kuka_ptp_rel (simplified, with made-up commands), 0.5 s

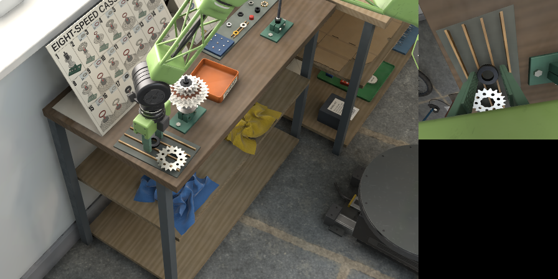R joints -5 57 90 -3 31 44, 956 68 11, 3 -2 -100, -60 -80 0, 46. Torso joints 661. Base. Camera 931 1212 1427, -7 -63 -78, -99 10 1

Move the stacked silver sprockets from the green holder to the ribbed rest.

PTP_REL {A1 0.01, A2 -3.32, A3 0.30, A4 0.28, A5 3.06, A6 -0.81}
